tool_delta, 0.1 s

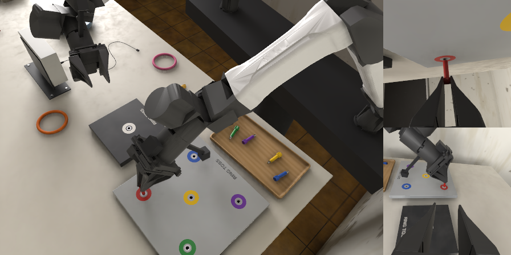R -185 439 441, 42 36 -83, -87 -9 -48, 36. L -78 552 245, -66 58 -47, 57 -2 -82, 10. Camera 1406, 3 81 59, 100 -4 0

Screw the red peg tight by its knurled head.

R500500500 L500501500521499515495
